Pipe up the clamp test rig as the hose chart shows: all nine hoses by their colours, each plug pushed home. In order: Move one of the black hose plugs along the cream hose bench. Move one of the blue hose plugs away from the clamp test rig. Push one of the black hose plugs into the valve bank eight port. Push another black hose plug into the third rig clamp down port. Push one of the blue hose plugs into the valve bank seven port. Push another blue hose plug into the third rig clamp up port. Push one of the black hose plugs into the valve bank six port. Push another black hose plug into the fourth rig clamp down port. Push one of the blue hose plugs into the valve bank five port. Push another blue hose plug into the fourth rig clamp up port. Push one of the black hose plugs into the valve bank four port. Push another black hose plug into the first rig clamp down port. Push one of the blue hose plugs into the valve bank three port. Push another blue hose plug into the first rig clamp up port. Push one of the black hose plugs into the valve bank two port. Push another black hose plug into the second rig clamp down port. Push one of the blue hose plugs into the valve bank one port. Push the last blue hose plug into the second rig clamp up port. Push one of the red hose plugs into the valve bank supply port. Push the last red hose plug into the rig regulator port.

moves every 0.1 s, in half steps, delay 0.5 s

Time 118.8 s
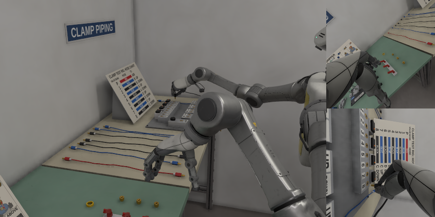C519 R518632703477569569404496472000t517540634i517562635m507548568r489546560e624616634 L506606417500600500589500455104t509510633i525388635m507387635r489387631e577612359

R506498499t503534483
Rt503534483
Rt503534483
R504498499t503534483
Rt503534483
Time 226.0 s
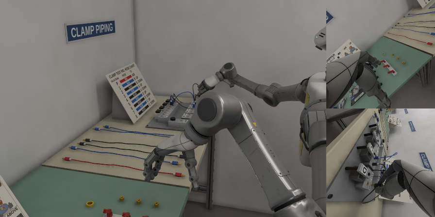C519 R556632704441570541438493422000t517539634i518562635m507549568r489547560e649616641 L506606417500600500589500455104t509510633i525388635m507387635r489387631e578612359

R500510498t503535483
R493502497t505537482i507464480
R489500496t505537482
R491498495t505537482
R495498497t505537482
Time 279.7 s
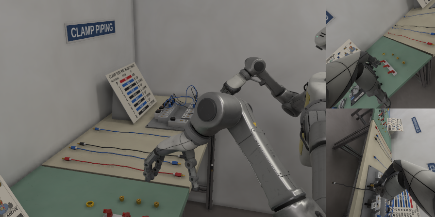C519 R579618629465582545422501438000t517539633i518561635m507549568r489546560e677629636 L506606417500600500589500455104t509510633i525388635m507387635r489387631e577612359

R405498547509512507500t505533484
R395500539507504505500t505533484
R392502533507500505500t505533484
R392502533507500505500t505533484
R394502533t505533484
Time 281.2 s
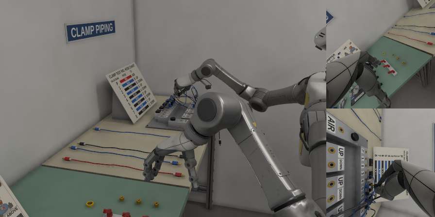C519 R517621666479570568405501470000t517539633i518561635m507549568r489546560e625621632 L506606417500600500589500455104t509510633i525388635m507387635r489387631e578612359

Rt505533484
Rt505533484
Rt505533484
Rt505533484
Rt505533484
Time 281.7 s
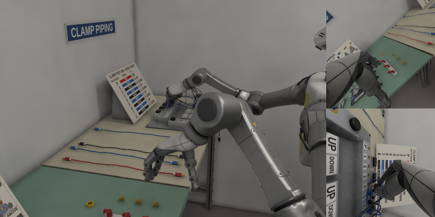C519 R510632668478569569405500469000t517539633i518561635m507549568r489546560e623624629 L506606417500600500589500455104t509510633i525388635m507387635r489387631e578612359

Rt505533484
Rt505533484
Rt505533484
Rt505533484
R502506500501502504500t505533484
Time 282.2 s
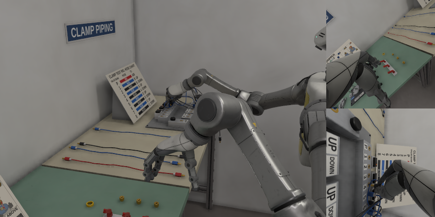C519 R510632668477569569405500469000t517539633i518561635m507549568r489546560e623625629 L506606417500600500589500455104t509510633i525388635m507387635r489387631e578612359

R502520502499506508500t505533484
R500522502499506508500t505533484
R498514502t505533484
R495506505t505533484
R490502512t505533484
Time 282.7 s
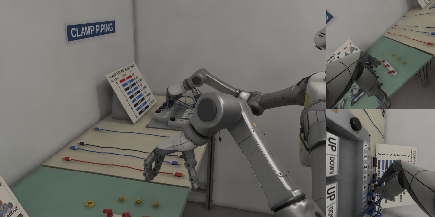C519 R510632668477569569405499469000t517539633i518561635m507549568r489546560e624625629 L506606417500600500589500455104t509510633i525388635m507387635r489387631e578612359

R486500515t505533484
R485498517t505533484
R484496515t505533484
R490498512t504535483i507466481
R495498507t504535483
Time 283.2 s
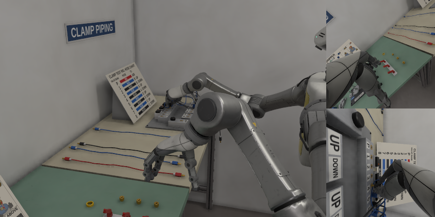C519 R509636669477568569404495472000t517539633i518561635m507549568r489546560e623627628 L506606417500600500589500455104t509510633i525388635m507387635r489387631e578612359

Rt504535483
R506498497t504535483
R512498490t504535483
R514498489t504535483
R511498492t504535483
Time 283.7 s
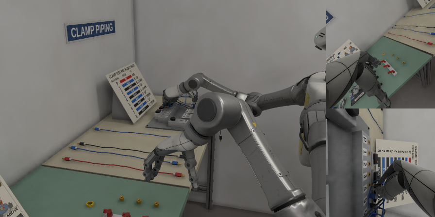C519 R505636672477568569404496472000t517539633i518561635m507549568r489546560e620625627 L506606417500600500589500455104t509510633i525388635m507387635r489387631e578612359

R508500497t504535483
R504502499t504535483
R502506502t504535483
R502510502t504535483
R504508499t504535483
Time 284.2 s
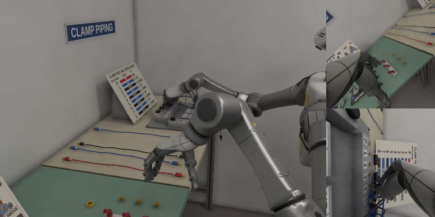C519 R506636671476568569404495472000t517539633i517561635m507549568r489546560e621626628 L506606417500600500589500455104t509510633i525388635m507387635r489387631e578612359

R502504500t504535483
Rt504535483
Rt504535483
Rt504535483
Rt504535483
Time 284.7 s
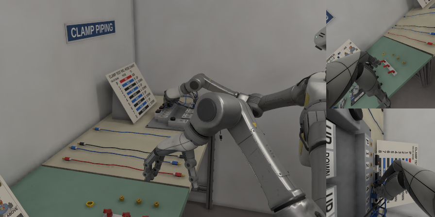C519 R507637671477568569404495472000t517539633i517561635m507549568r489546560e622627627 L506606417500600500589500455104t509510633i525388635m507387635r489387631e578612359

Rt504535483
R502504500t504535483
R502508500t504535483
R502514502t504535483
R501520504t504535483
R500522502t504535483
R500524502t504535483
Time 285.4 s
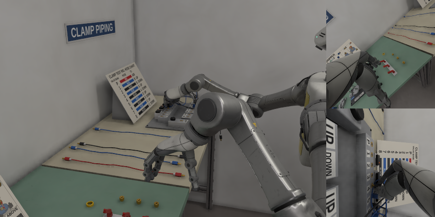C519 R507638671477568569404495472000t517539633i517561635m507549568r489546560e622627627 L506606417500600500589500455104t509510633i525388635m507387635r489387631e577612359

R501524504t504535483
R501520504t504535483
Rt504535484
Rt504535484
R503512504t504535483
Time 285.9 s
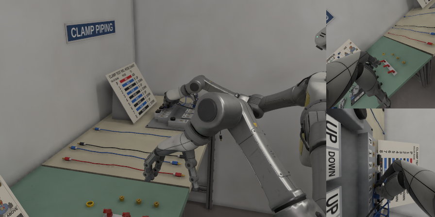C519 R507640670476568570404495472000t517539633i517561635m507549568r489546560e622628627 L506606417500600500589500455104t509510633i525388635m507387635r489387631e577612359

R502504502t504535483
R502498502t504535483
R502494502t504535483
R502492502t504535483
Rt504535483
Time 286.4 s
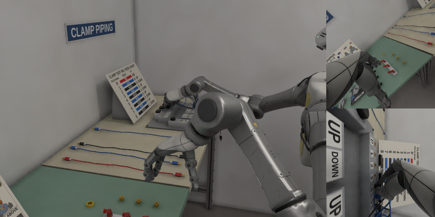C519 R507640671476568570404495472000t517539633i517561635m507549568r489546560e622628627 L506606417500600500589500455104t509510633i525388635m507387635r489387631e577612359

Rt504535483
Rt504535483
Rt504535484
R502496500t503530487i506470485m500500501r500500501
R502498500t501514495i503486494m500499505r500498505
R502500502t499497500i500504500m500498510r500499507
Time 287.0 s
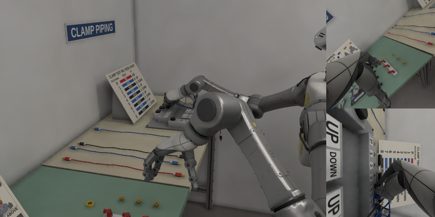C519 R507640671477568569404496472000t517539633i517561635m507549568r489546560e622628627 L506606417500600500589500455104t509510633i525388635m507387635r489387631e578612359

Rt499492501i499509501m500499507r500498509
Rt499491501i498510501
R502500500i498510501m500500502r500499504
Rt500498500i498510501m500500502
R504486487i497510501m499500502
R511468468t500501500i497510501m499500502
R516442453i498508501m500500502
R519422448
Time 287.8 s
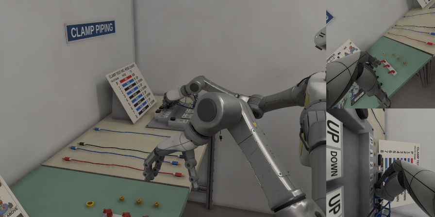C519 R507640671477568569404495472009t515531634i517566635m507547576r489544570e623628627 L506606417500600500589500455104t509510633i525388635m507387635r489387631e577612359

R531410454500498500500i500499500
R546410463500496498500i501495500
R572430471500490498500i501494500
R597462477498484498500
R614488480497482496500
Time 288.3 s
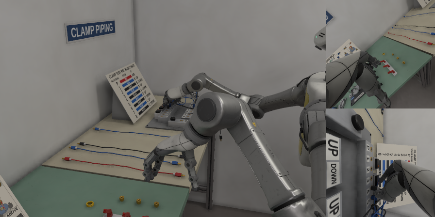C519 R509632664476568570404495472015t515530634i515576636m507547580r489543571e623627628 L506606417500600500589500455104t509510633i525388635m507387635r489387631e578612359

R619498481499480496500
R618500479499480496500
R618502479497480496500
R618502479497482494500
R618504479499482494500
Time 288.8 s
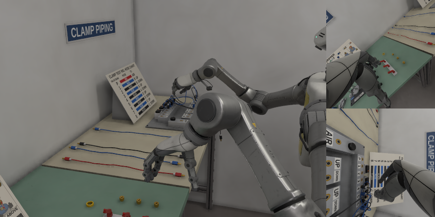C519 R526615654470568567407496463012t515531634i516571636m507547580r489543571e638626634 L506606417500600500589500455104t509510633i525388635m507387635r489387631e577612359

R616504480499480496500
R616504480499480496500
R615514482497480496500
R609530485497480496500
R586560495499482496500
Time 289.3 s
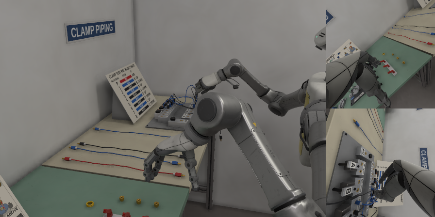C519 R556616648461569561415498448012t515531634i516571636m507547580r489543571e667629637 L506606417500600500589500455104t509510633i525388635m507387635r489387631e577612359

R558588504499484496500
R530606511499486496500
R515612516500490498500
R507608515500492500500
R504600513500494500500
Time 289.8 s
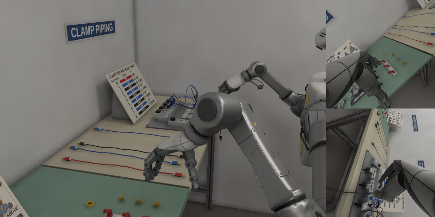C519 R584620643451570553426499433012t515531634i516571636m507547580r489543571e694636628 L506606417500600500589500455104t509510633i525388635m507387635r489387631e577612359

R506582511500494498500
R505560507
R503538504500498500500
R502518502
R502506502
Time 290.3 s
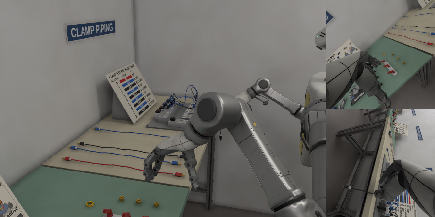C519 R590648646446570547434499425012t515531634i516571636m507547580r489543571e701649614 L506606417500600500589500455104t509510633i525388635m507387635r489387631e577612359

hold
hold
hold
hold
hold
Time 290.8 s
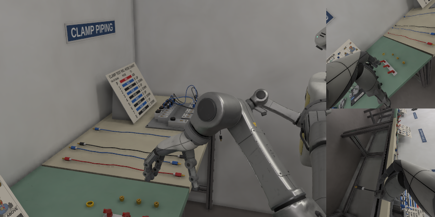C519 R590660648445571545436499423012t515531634i516571636m507547580r489543571e701652610 L506606417500600500589500455104t509510633i525388635m507387635r489387631e577612359

R500498498
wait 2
R502500500500498500500
R502514502497494496500
R501530506497488492500
R499546508494484491500
R497552509492480489500e472502513
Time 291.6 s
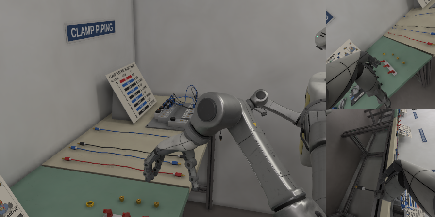C519 R590660648445571545436500423012t515531634i516571636m507547580r489543571e701652610 L506606417500600500589500455104t509510633i525388635m507387635r489387631e577612359

R497558509492478487500e464502516
R494558511492480487500
R486548513494484489500
R476534514496488490500
R474520515
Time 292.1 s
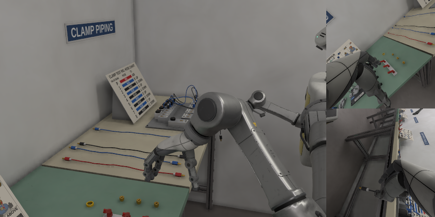C519 R590668648445575538443500417012t515531634i516571636m507547580r489543571e698652613 L506606417500600500589500455104t509510633i525388635m507387635r489387631e577612359

R478508512
R487502506
hold
R500498500
hold
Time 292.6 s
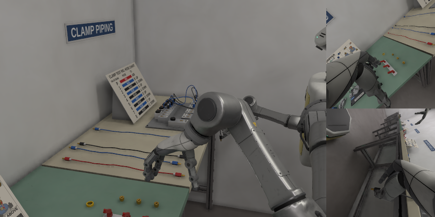C519 R586681651448582525457500410012t515531634i516571636m507547580r489543571e687651618 L506606417500600500589500455104t509510633i525388635m507387635r489387631e577612359

hold
hold
R502500500501502506500t500503500i500495500
R504502501502504512500t501504500i501493500
Rt501505500i501493500
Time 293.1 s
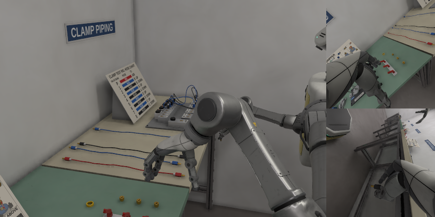C519 R583682653448582525457500410012t515531634i516571636m507547580r489543571e685651618 L506606417500600500589500455104t509510633i525388635m507387635r489387631e577612359

Rt501504500i501493500
Rt501504500i501493500
Rt500502500
Rt501513496i502485494m500500499r500500499
Rt503528488i505473486m500500496r500500497
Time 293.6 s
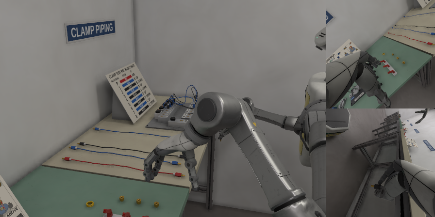C519 R583682653445579527455499411005t516534634i517565636m507547580r489543571e687653616 L506606417500600500589500455104t509510633i525388635m507387635r489387631e577612359

Rt505538481i507465479
Rt504537482m500500496r500500497
Rt504536483i507464480m500500497r500500497
Rt504536483m500500497r500500497
R502494500t504536483m500500497r500500497
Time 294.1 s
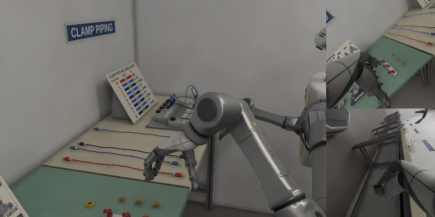C519 R583682653444579527455499411001t516536634i517560636m507547579r489544570e687653616 L506606417500600500589500455104t509510633i525388635m507387635r489387631e577612359

R506472497502504502500t504536482i507464479m500500497r500501497
R508444497503510506500t504536482m500500497r500501497
R511418494505514507500t504535483m500500497r500501497e526490499
R511404494505518507500t504535483m500501497r500501498e525486504
R511398492506518509500t504535483r500501498e526480510
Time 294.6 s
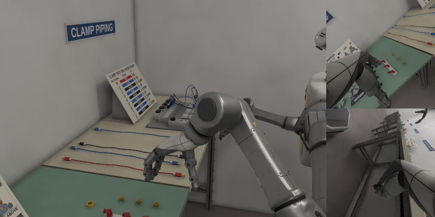C519 R583682653445579527455499411000t516538634i518560636m507547573r489544565e687653616 L506606417500600500589500455104t509510633i525388635m507387635r489387631e577612359

R508394488506516509500t504535483m500501498r500502499e521476515
R501394480505512507500t504535483e508472521
R493396469503506506500t504535483e495468529
R483402460503500504500t504535483e482466536
R474404454500496502500t504535483
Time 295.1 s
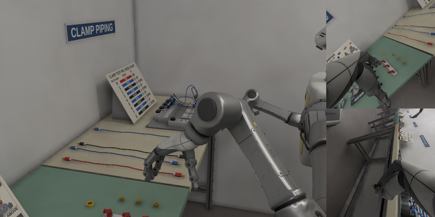C519 R585661652445574538444500417000t517538634i518560636m507548569r489545561e694649617 L506606417500600500589500455104t509510633i525388635m507387635r489387631e577612359

R460412454498494502500t504535483
R444422459498494502500t504535483
R422440473498496502500t504535483
R407460488496498501500t504535483
R399480503494500501500t504535483e396488518
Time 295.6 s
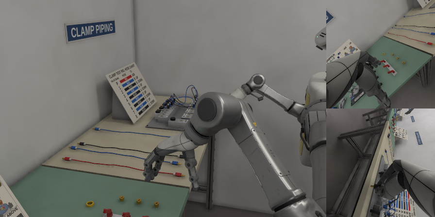C519 R582634644444571543440500420000t517538634i518560636m507549568r489547560e692640625 L506606417500600500589500455104t509510633i525388635m507387635r489387631e577612359

R395492512496502503500t504535483e396498508
R395502514497504505500t504535483
R399510514496504503500t504535483
R419530512496504503500t504535483
R443550510t504535483
